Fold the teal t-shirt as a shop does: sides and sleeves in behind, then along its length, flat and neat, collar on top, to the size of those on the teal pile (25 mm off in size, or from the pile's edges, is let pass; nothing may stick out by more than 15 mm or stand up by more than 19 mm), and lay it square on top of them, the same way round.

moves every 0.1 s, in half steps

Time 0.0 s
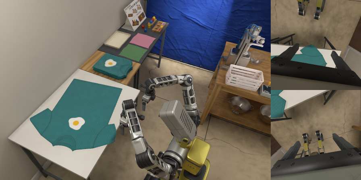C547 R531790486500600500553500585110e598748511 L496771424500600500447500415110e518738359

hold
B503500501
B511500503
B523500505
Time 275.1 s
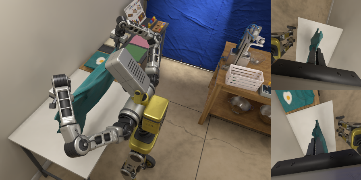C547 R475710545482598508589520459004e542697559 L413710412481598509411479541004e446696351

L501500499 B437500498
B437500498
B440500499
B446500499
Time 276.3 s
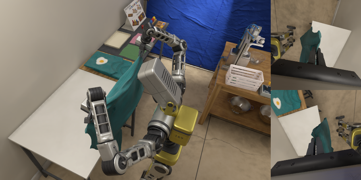C547 R514710528482598508589520458004e581697541 L451710395481598509412479542004e484697334

hold
hold
hold
R500502500 L500502500
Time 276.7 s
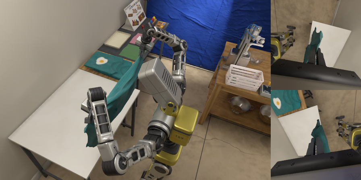C547 R514710528481598509589520458004e581697541 L452710395481598509412479542004e484697334

R500514500e500514500 L500514500e500514500
R500532500e500532500 L500532500e500532500
R500546500e501546501 L500546500e500544500
R500550500e501548501 L500550500e500548497
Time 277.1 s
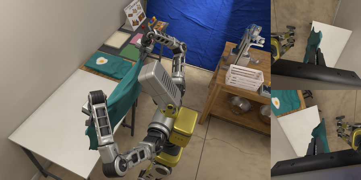C547 R514716528481598509589520458004e581703542 L452716395481598509412479542004e484702334

R500548500e501546501 L500548500e499546499
R500538500e500540500 L500538500e500540500
R500522500e497528497 L500522500e502528504
hold
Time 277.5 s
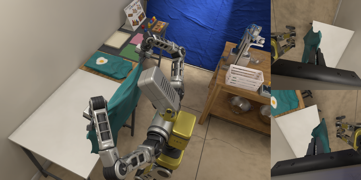C547 R514725528481598508589520458004e581711541 L452725395481598509412479542004e484711334

hold
hold
hold
hold
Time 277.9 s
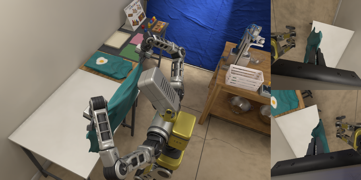C547 R514724528481598509589520458004e581711541 L452725395481598509412479542004e484711334

R500512500 L500512497499498499500
R501524501500498500500 L500524497
R501532501500498497500 L500532497500498497500
R500534500 L501536499500498497500
